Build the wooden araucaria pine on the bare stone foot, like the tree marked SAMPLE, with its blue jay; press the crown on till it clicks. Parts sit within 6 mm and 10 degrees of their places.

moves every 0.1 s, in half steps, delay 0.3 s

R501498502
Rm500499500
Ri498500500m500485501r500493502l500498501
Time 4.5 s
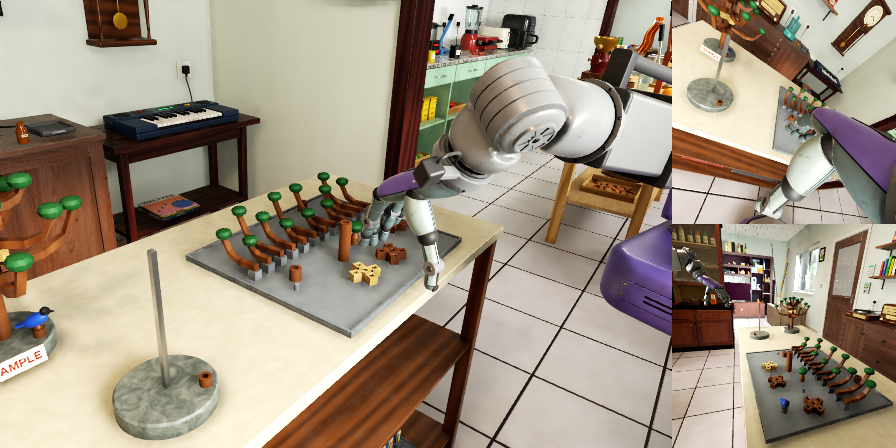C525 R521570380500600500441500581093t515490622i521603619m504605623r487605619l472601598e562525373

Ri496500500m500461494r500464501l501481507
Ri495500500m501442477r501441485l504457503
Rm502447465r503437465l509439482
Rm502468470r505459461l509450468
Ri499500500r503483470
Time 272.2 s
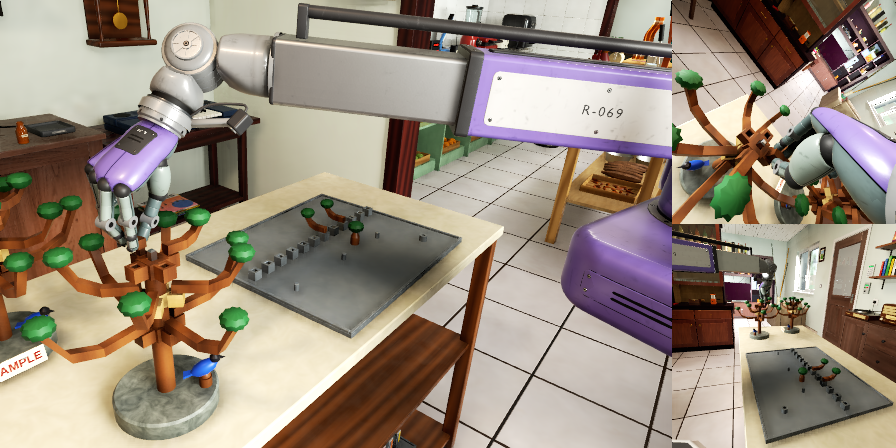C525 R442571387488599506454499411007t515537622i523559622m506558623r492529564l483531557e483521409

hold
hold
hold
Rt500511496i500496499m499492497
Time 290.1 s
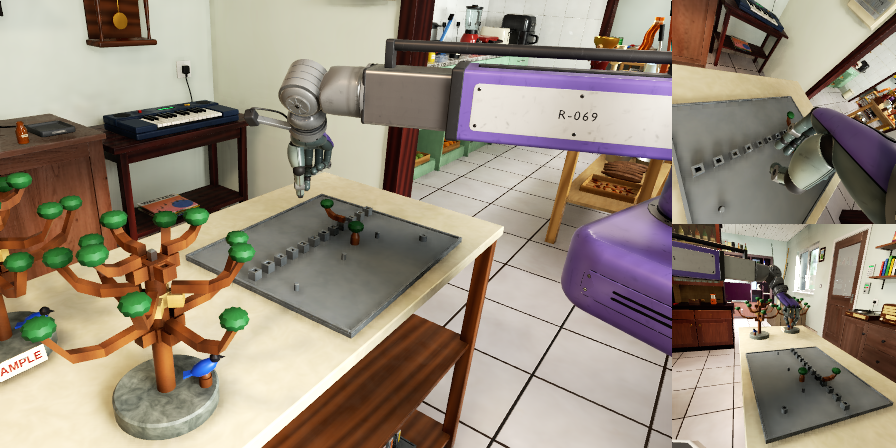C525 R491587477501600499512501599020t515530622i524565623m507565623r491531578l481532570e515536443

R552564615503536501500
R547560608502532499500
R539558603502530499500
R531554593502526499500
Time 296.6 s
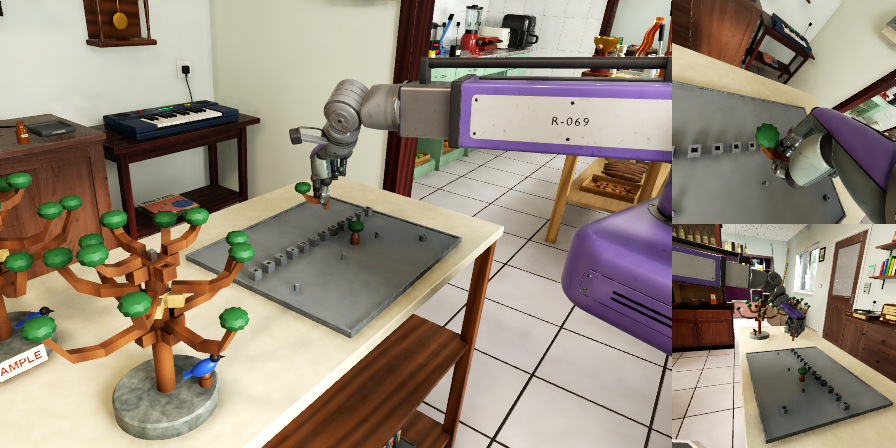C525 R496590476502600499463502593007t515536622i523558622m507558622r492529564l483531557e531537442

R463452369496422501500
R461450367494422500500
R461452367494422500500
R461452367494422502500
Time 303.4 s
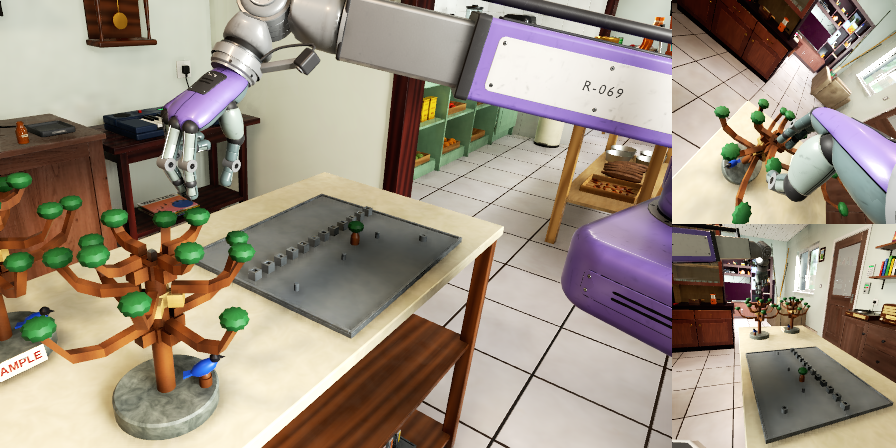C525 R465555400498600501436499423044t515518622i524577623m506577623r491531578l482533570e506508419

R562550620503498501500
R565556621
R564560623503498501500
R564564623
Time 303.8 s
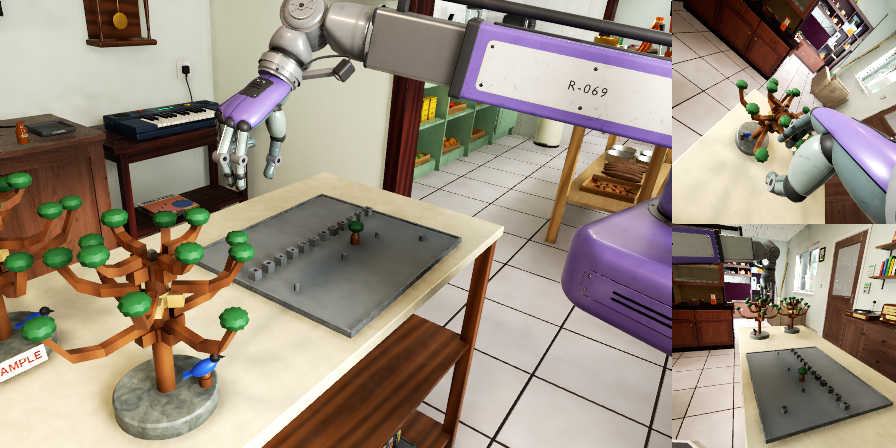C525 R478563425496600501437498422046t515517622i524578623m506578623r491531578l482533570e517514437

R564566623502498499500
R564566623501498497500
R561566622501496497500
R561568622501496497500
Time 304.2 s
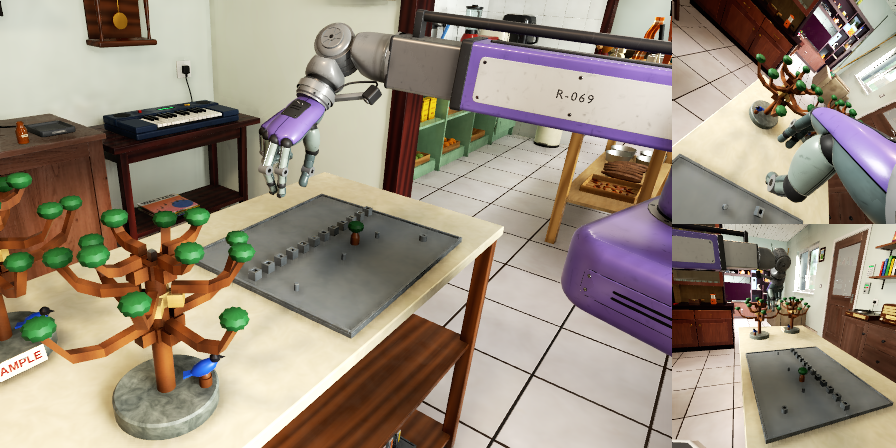C525 R490576449495600501438498422046t515517622i524578623m506578623r491531578l482533570e527525457

R560568620500496496500
R559566617500496496500
R558564615500496496500
R557562611501496497500
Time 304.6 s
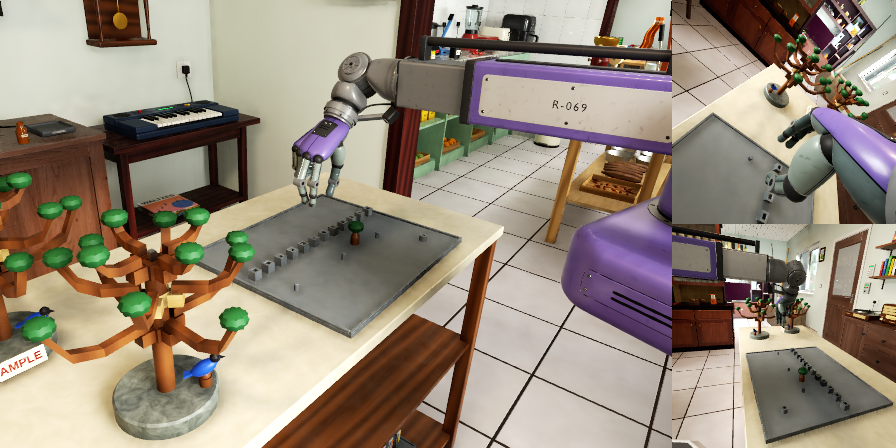C525 R501589472497600501440498420046t515517622i524578623m506578623r491531578l482533570e534536477

R553560602500496496500
R549556595
R542552583501498497500
R534544568501498497500
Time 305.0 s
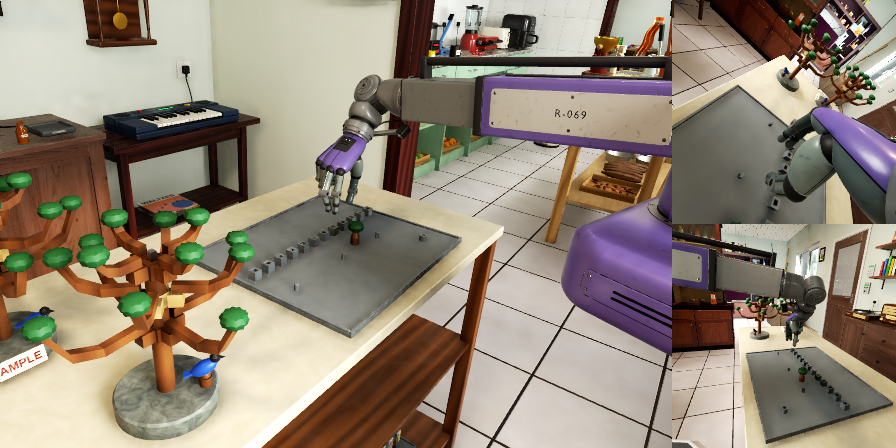C525 R510600490498600500442499419046t515517622i524578623m506578623r491531578l482533570e541546497

R527536548
R518524532
R511512517500498500500
R504504505
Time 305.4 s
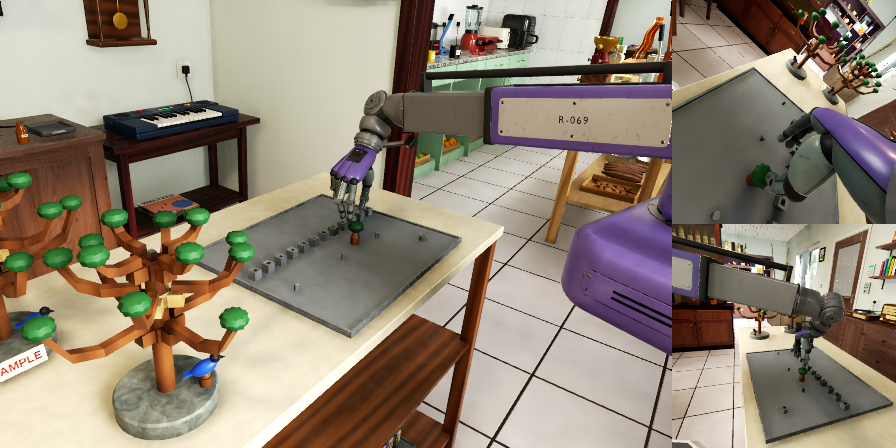C525 R516609504500600500443500418046t515517622i524578623m506578623r491531578l482533570e544554509

hold
hold
hold
hold
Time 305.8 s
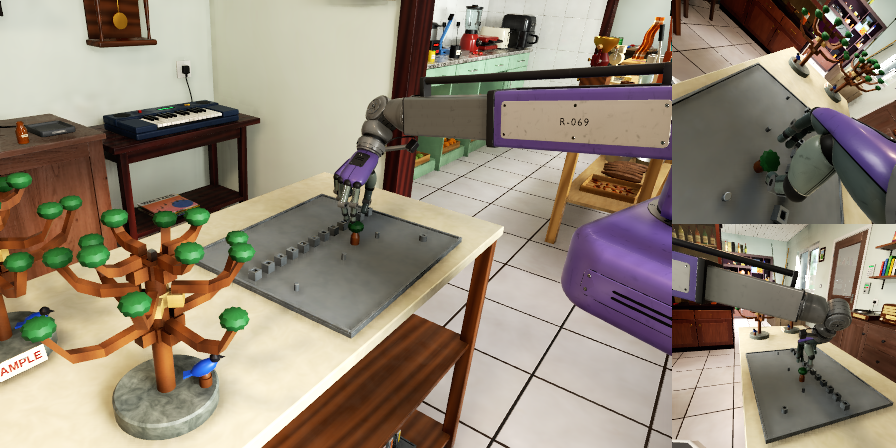C525 R518611506500600500443499418046t515517622i524578623m506578623r491531578l482533570e545556512

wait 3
R502506499
R504514499502502499500
R502524499
R502528499
R502524499
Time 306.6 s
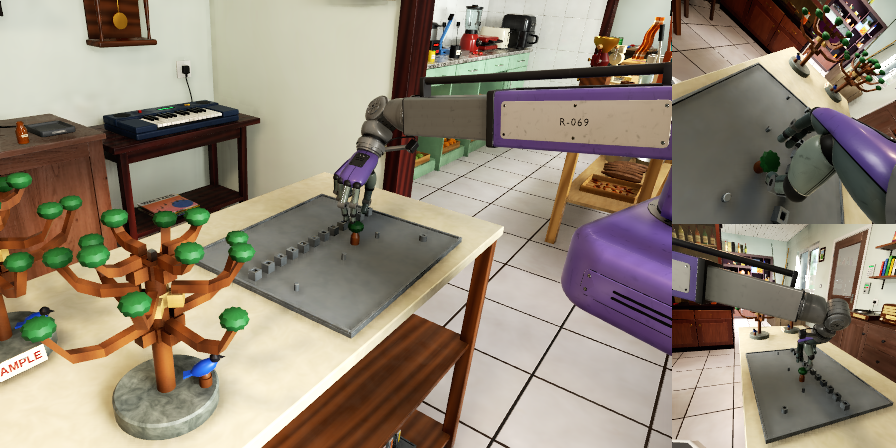C525 R518612506500600500443500418046t515517622i524578623m506578623r491531578l482533570e545557511

R502516499
R502506499
hold
hold
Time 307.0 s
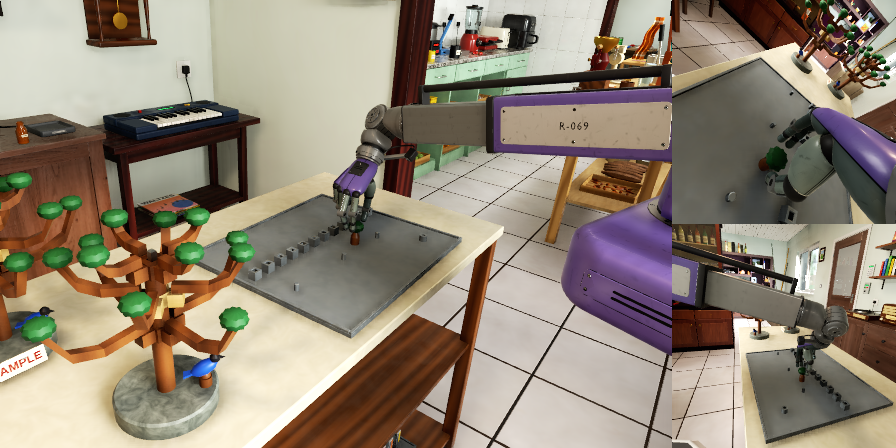C525 R518617506500600500443500418046t515517622i524578623m506578623r491531578l482533570e545561511

R502498499t500504500i500496500m500496500
R502500499t500505500i500495500m500495500
Rt500505500i500494500m500495500
Rt500504500i500494500m500495500
Rt500503500i500494500m500495500
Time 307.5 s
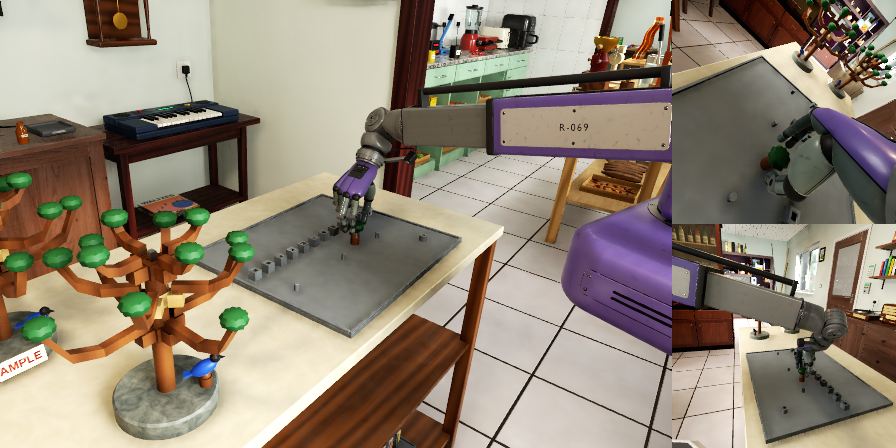C525 R518617506500600500443500418042t515519622i524576623m506576623r491531578l482533570e545561511

Rt500503500i500494500m500495500
Rt500499500i500495500m500495500
Ri500499500m500497500
Rt501508498i499495499m500498499r500500499
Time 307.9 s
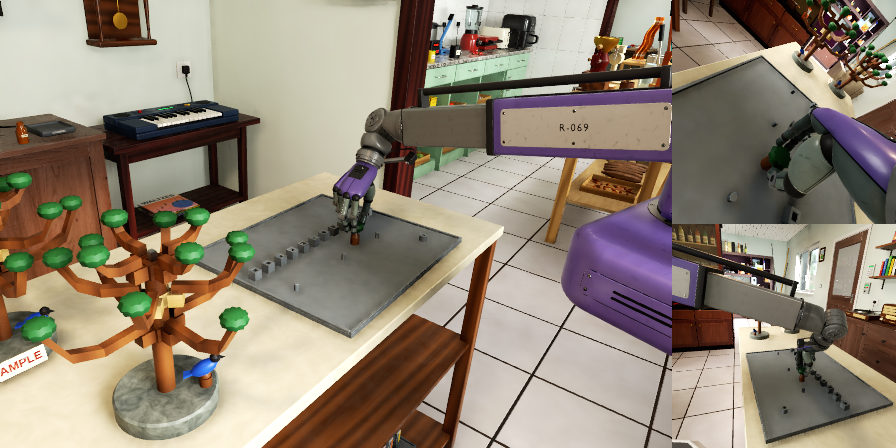C525 R518618506500600500443500418032t515523622i524569623m506570623r491531578l482533570e545561511

Rt501517496i499493498m500496498r500499496l501499497
Rt502521494i499490498m500493497
Rr500499496l502499496
Ri498489498m499491497r500499496l502500496
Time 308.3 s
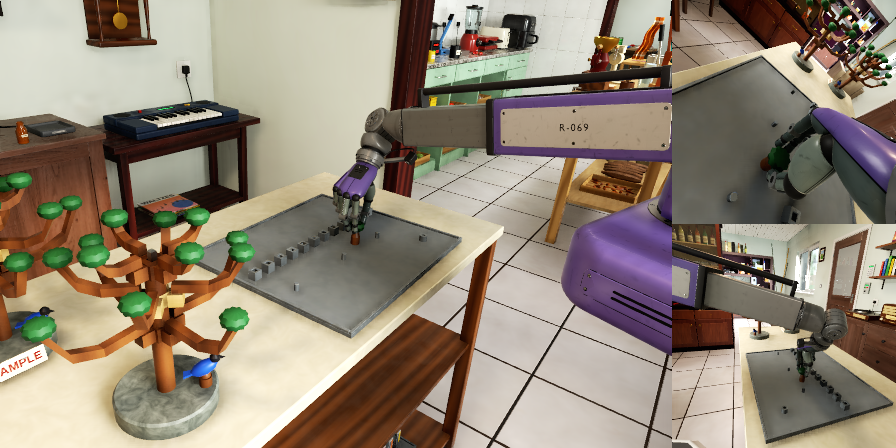C525 R518618506500600500443500418030t515522622i524567623m506567623r491531578l482533570e545561511

Rt502518495r500499496l502500496
Rr500499496l501499496
Rr500499496l500499496
hold
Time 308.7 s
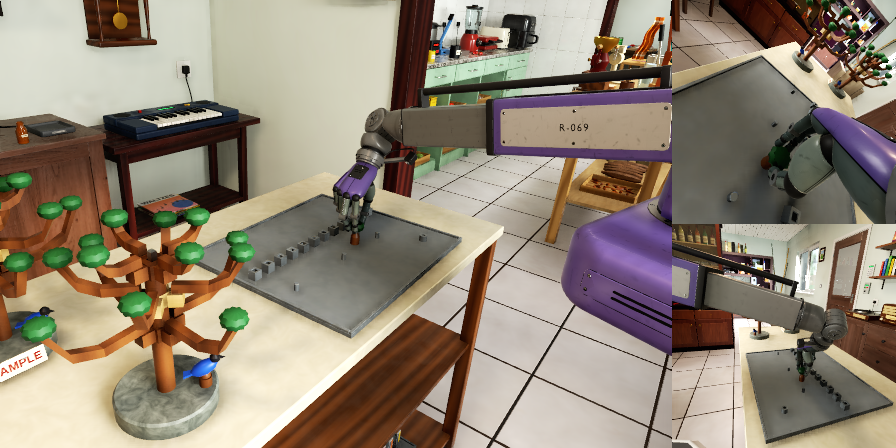C525 R518618506500600500443500418028t515524621i524567623m506567623r492530574l483532565e545561511

Rr500499496l500500497
R502494499m500493498r500499496l501500497
R500488496
R492470484r500500496
R482454468
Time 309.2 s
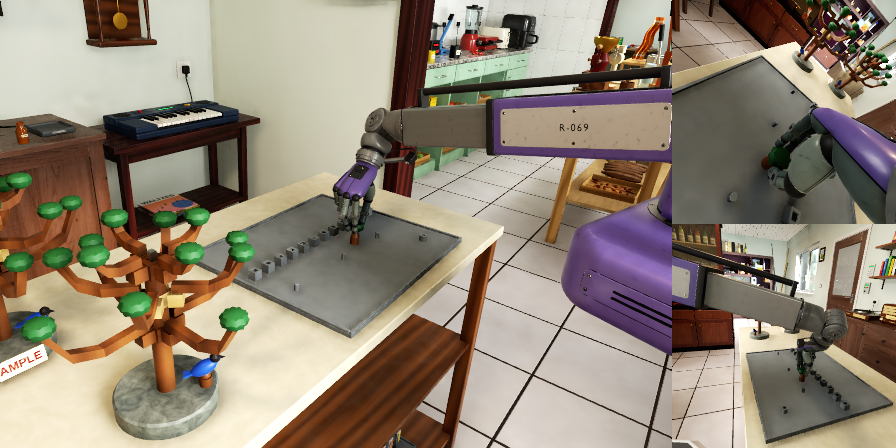C525 R518618506500600500443500418028t515524622i524567623m506567622r492528569l483531559e545561511

R469444452501500502500
R462440439
R454440430503500503500
R451440427
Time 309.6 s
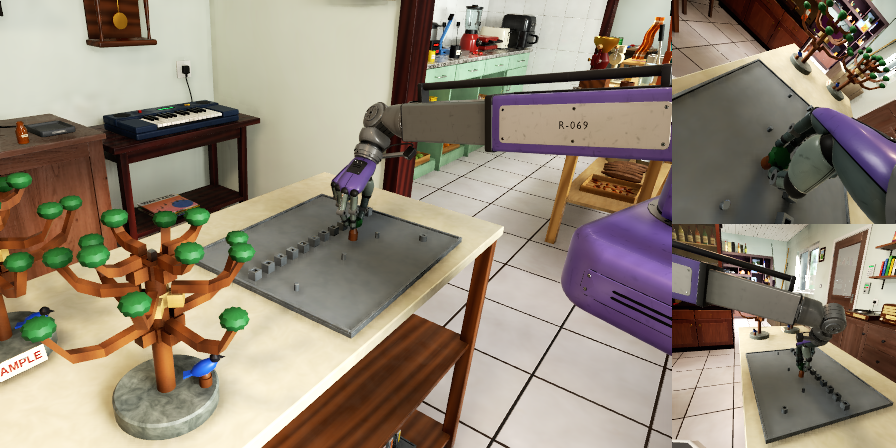C525 R515612502500600501443501418028t515524622i524567623m506567623r492528566l484531557e542555506

R447438422501500504500
R446438418500500504500
R444438414500500504500
R443438412501500504500
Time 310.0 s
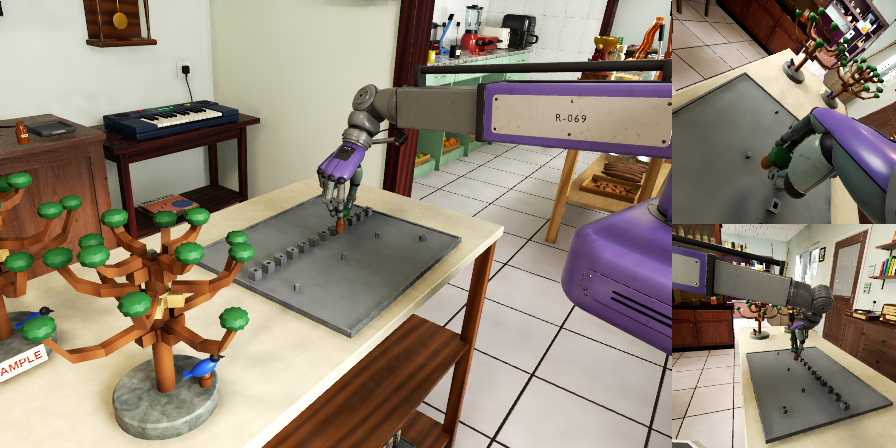C525 R506600489499600503443502418028t515524622i524567623m506567623r492528566l484531557e535545493

R441438411501500504500
R441440411501500504500
R441440411500500504500
R438440410500500504500
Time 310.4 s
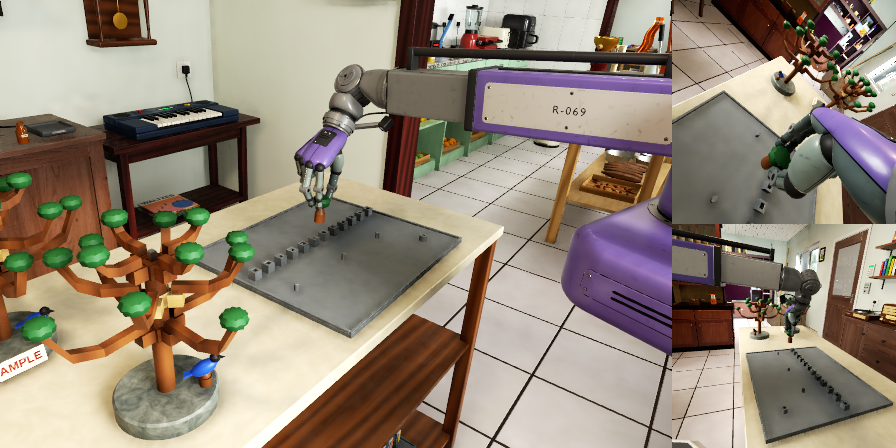C525 R495589473497600504443501418028t515524622i524567623m506567623r492528566l484531557e527535478

R438440410501498504500
R439442412501498504500
R439440412
R438442410
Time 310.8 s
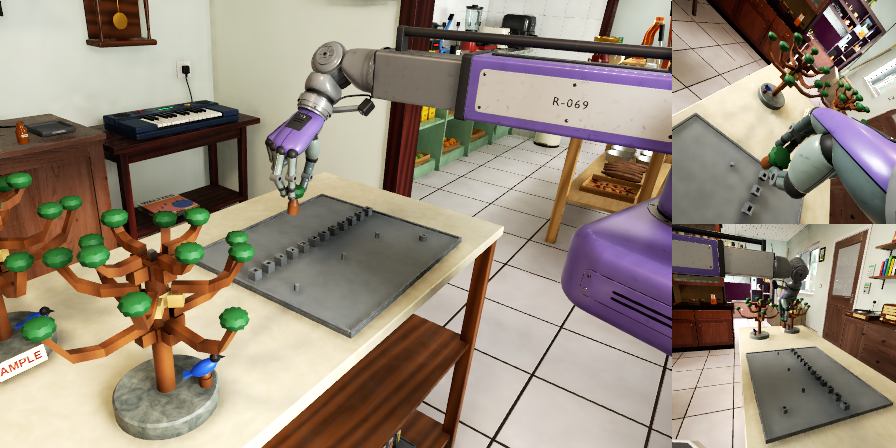C525 R481576453495600505443501418028t515524622i524567623m506567623r492528566l484531557e518526463

R438442410499498503500
R441444411
R442446413500496500500
R443450412
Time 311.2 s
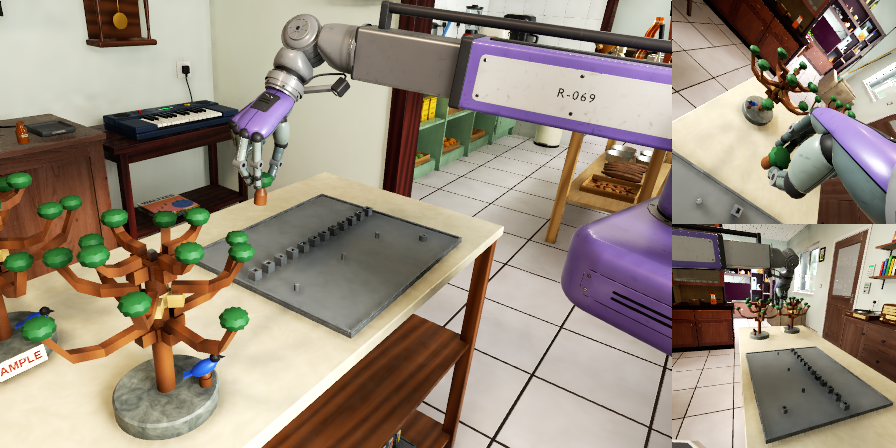C525 R468565436494600505444501417028t515524622i524567623m506567623r492528566l484531557e507516448

R443452412500496500500
R448456413
R452462413497496499500
R457470416497496497500
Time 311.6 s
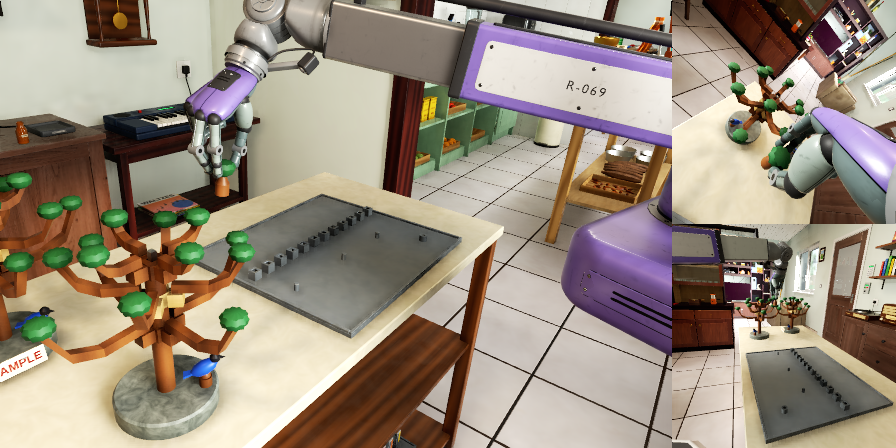C525 R458557421495600506445502416028t515524622i524567623m506567623r492528566l484531557e496508434

R466480416499496496500
R475488417499498496500
R489502421498498494500
R498512426498498494500
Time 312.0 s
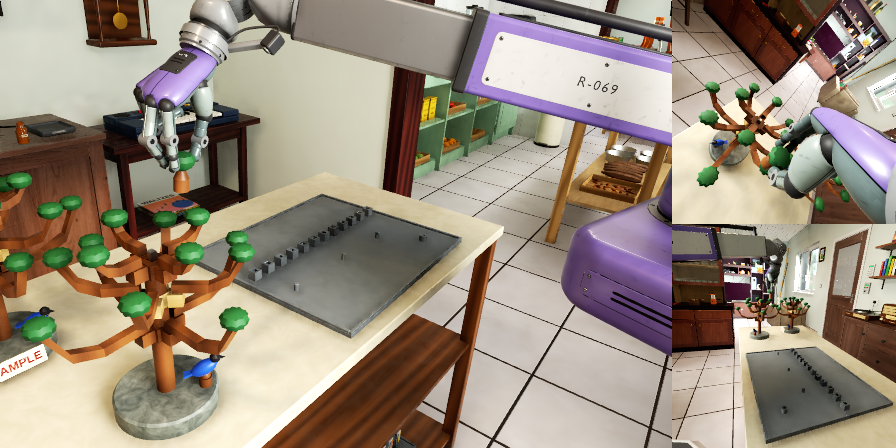C525 R449550404496600505447503415028t515524622i524567623m506567623r492528566l484531557e486503421

R505524438498496494500
R509530450498498494500
R509534462499498496500
R507532474
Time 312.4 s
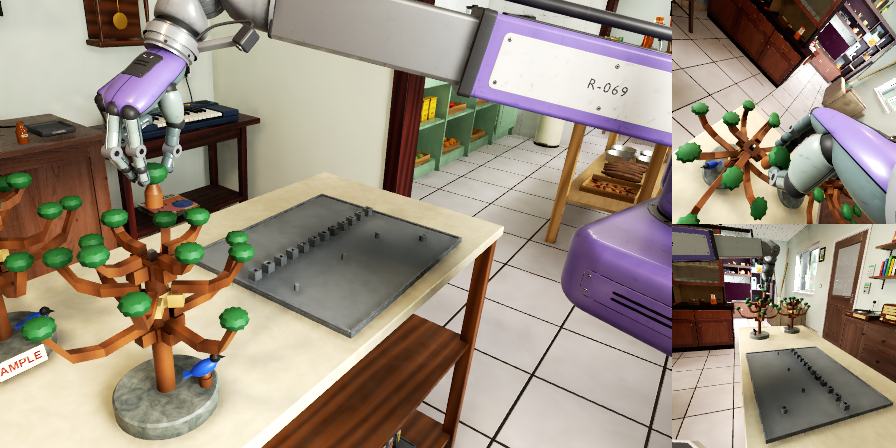C525 R447552388501600505449504414028t515524622i524567623m506567623r492528566l484531557e483504409

R504518488
R503506497499500498500t501518494r500501498
hold
hold
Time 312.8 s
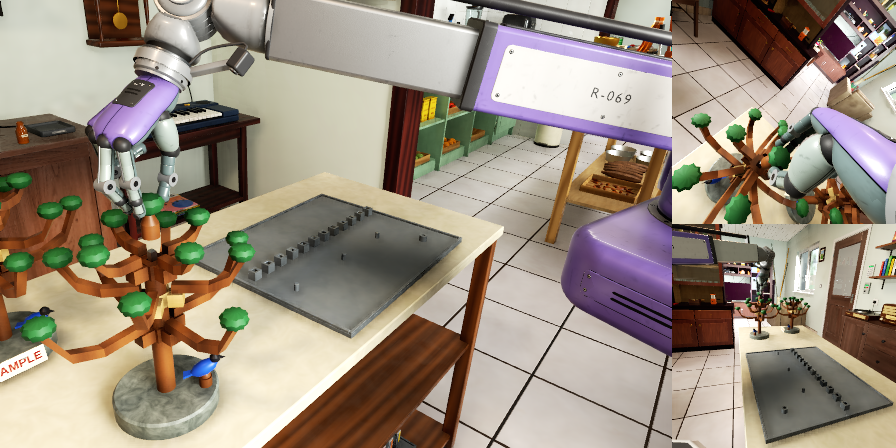C525 R448558382502600504450505413028t515524622i524567623m506567623r492528566l484531557e483509405

hold
hold
hold
R503498501
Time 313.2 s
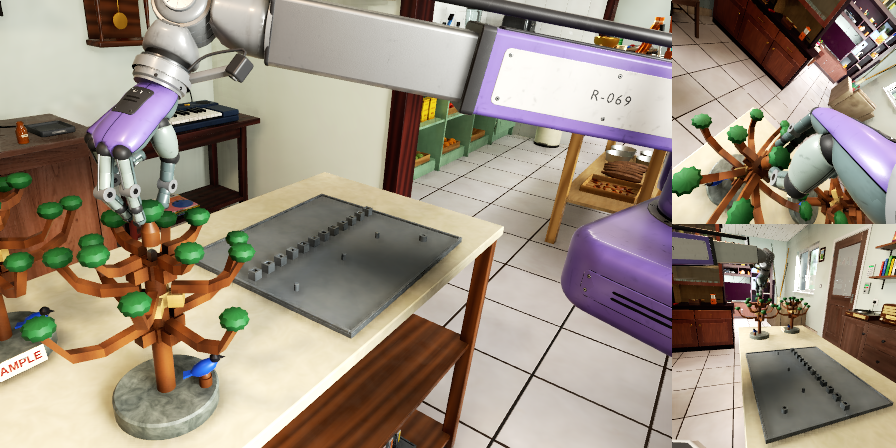C525 R448558382503600504450505413028t514524621i524567623m506567623r492529565l484531557e482509405

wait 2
R503500503501500502500
R503504503501502504500
R501508504501502504500
R501510502
R503510501
R503510501
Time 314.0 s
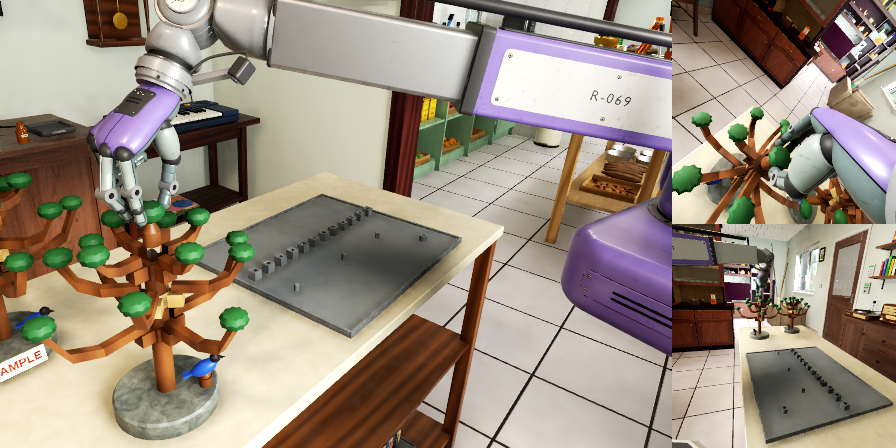C525 R448559382502600505449505414028t514524621i524567623m506567623r492529565l484531557e483510405

R502508499
R502510499
R502506499
R503504501
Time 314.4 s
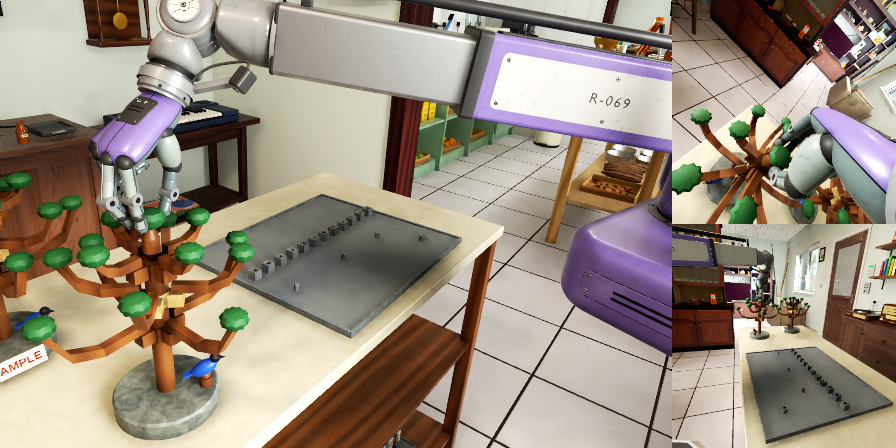C525 R448562382502600505449505414027t514525621i524567623m506567623r492529565l484531557e483512405

hold
hold
Rt503517495i499488497m500492497r499500497
hold
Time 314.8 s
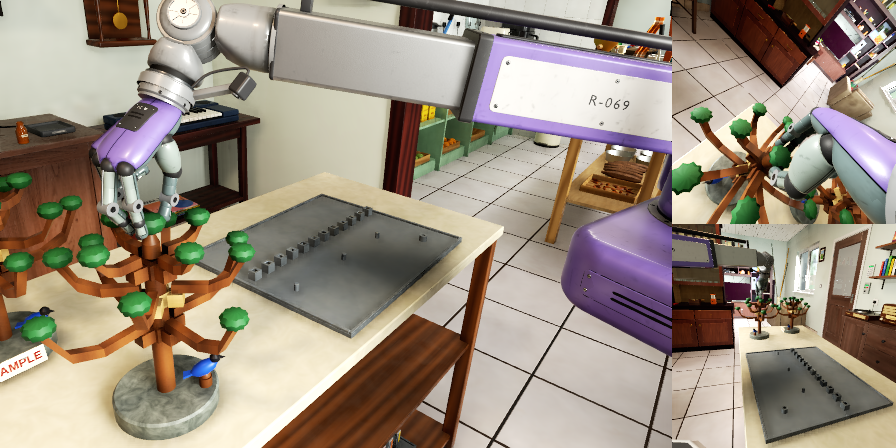C525 R448563382502600505449505414027t514525621i524567623m506567623r492529565l484531557e484513405

hold
R502500499
R502502499
R502504499
R503504501
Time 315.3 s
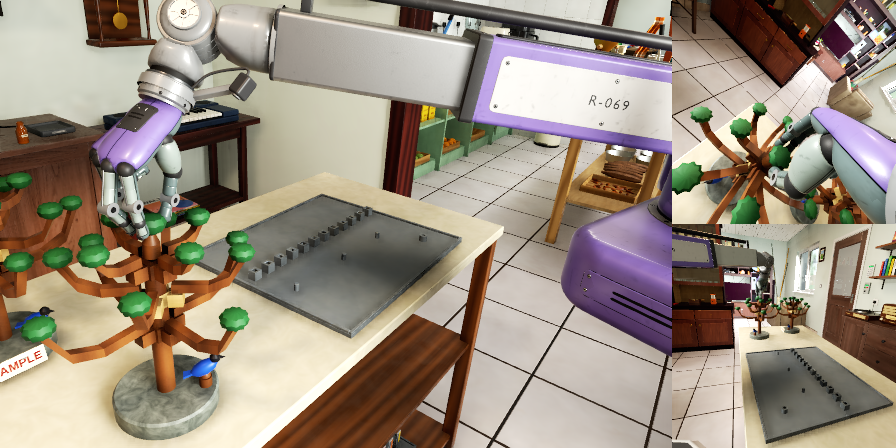C525 R448563382502600505449505414027t514524621i525566623m506566623r492528565l483531556e484514405

R503504501
hold
hold
hold
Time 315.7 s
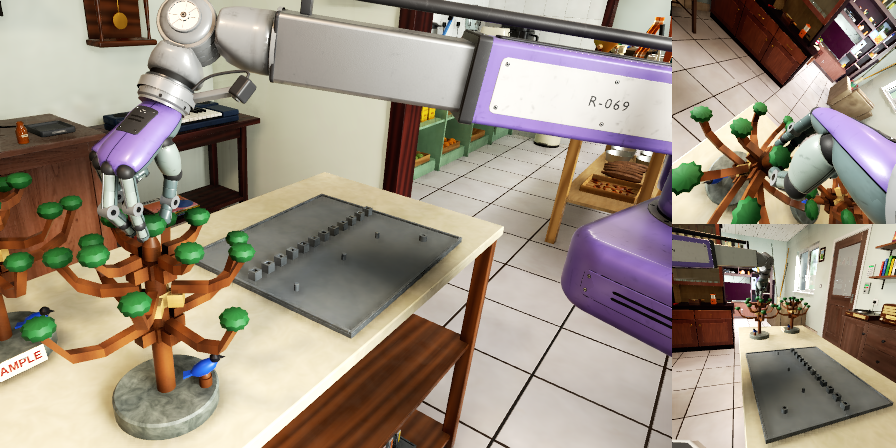C525 R448564382502600505449505414027t514524621i525566623m506566622r492528564l483531556e483514405

Rt501509498i499495499m500497499r500500499l500500501
Rt500499500i500499500m500499500r500500501l501500500
Ri500501500m500501500r500500499l501500500
Rt500499500r500500499l501500500
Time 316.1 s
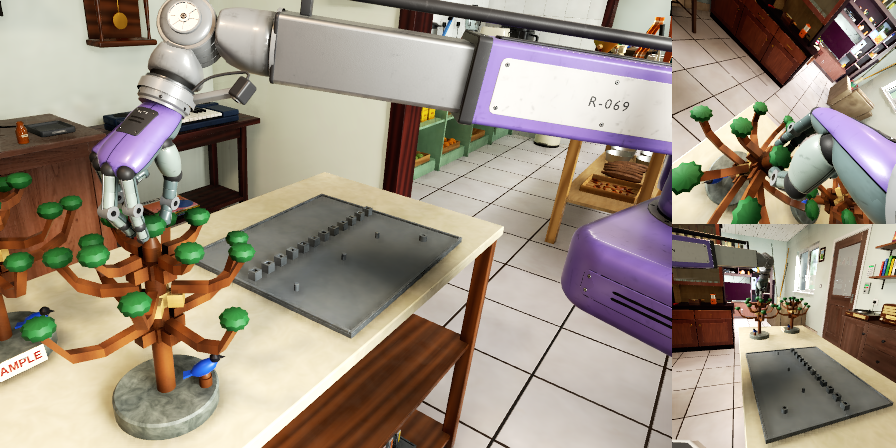C525 R448564382502600505449505414028t514524621i525566623m506567623r492528565l483531556e483514405

Ri500501500m500501500r500500499
Rt500499500i500501500m500501500
R503498501t500495500i500505500m500505500r500500501l500500501
Rt501492500i499511499m500511499r499501506l499500502
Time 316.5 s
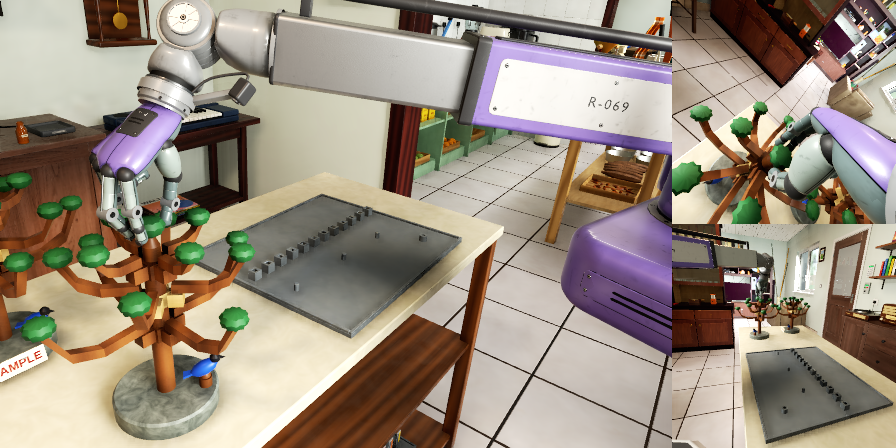C525 R448564382502600505449505414031t514523621i525568623m506568623r492528565l484531556e483515405

Rt501494501i499509500m500510500l499500507
Rt501498501m500505500r500500506l500500509
Rr500502508l500501510
Rt500501500r500501503l500502508
R503496501r500501503
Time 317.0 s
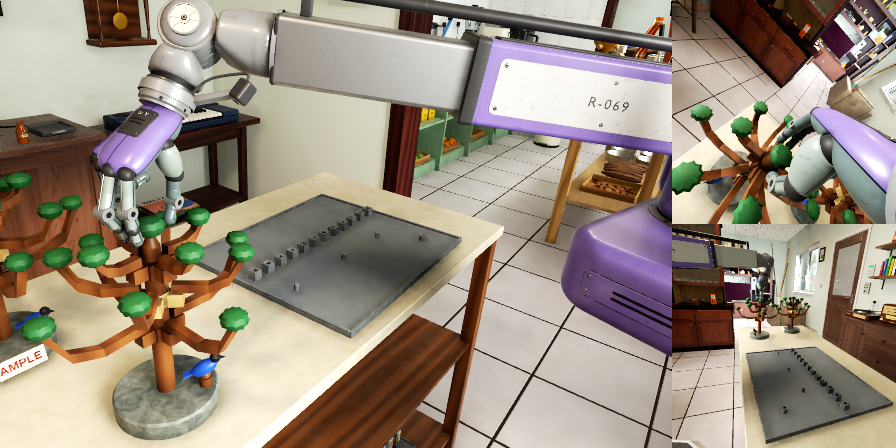C525 R448564382502600505449505414047t515516622i524578623m506578623r491529570l483530560e484515405

R503492501r500501502
R503484501l500501502
R502476499l500501502
R513464500
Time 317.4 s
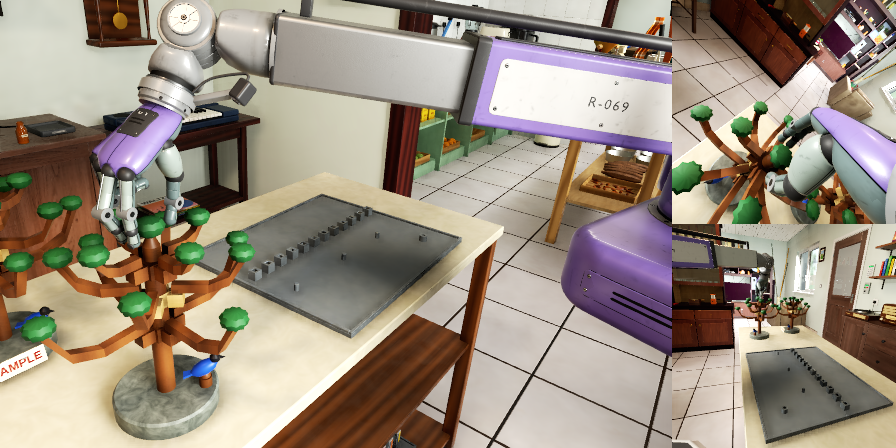C525 R448564382502600505449505414046t515517622i524579623m506578623r492530577l482532569e484514405

R533448498l500500501
R558442500t500495500i500504500m500505500
R574446502t500492500i500508500m500508500
R577456505t500489500i500511500m500511500
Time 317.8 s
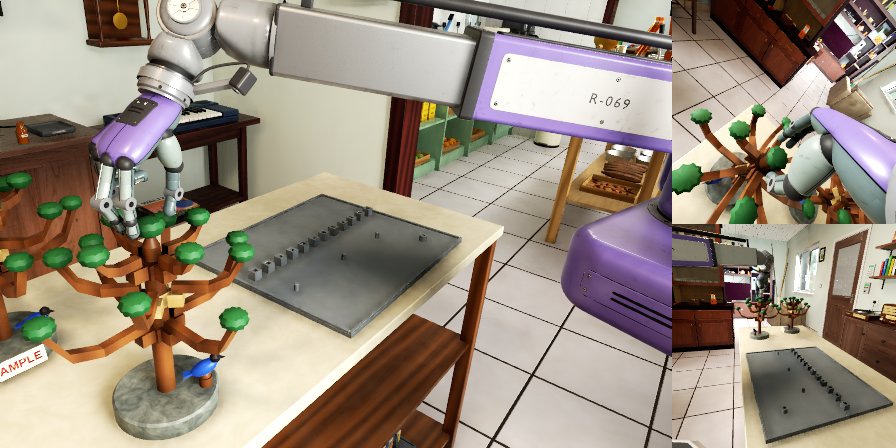C525 R449559382501600505449505414046t515517622i524579623m506578623r492531578l482533570e486509405

R574464509
R563474508
R548482508
R530488506
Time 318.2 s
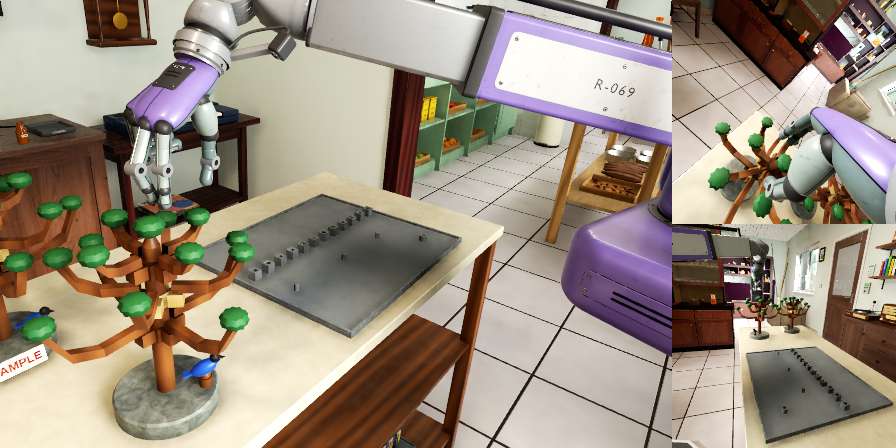C525 R462549383501600505449505414064t515508622i524588623m506587623r492531578l482532570e499502405

R514494503
hold
hold
hold
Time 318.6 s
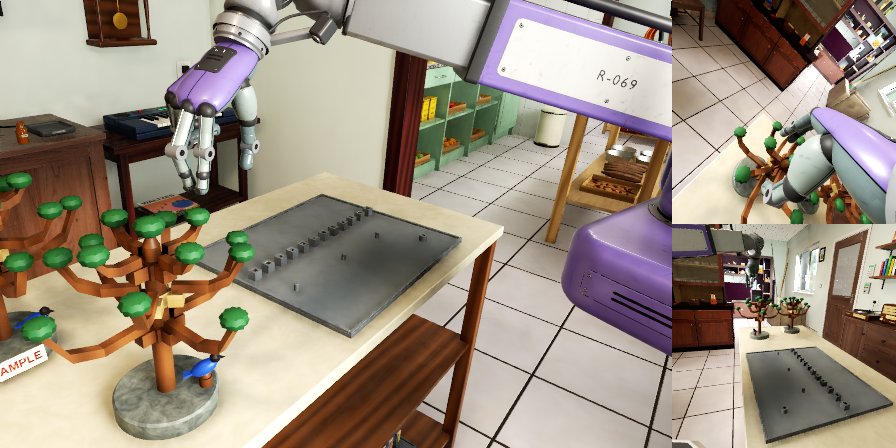C525 R470546384501600505449505414069t515506622i524590623m506589623r492531578l482532570e506500406

hold
hold
hold
hold
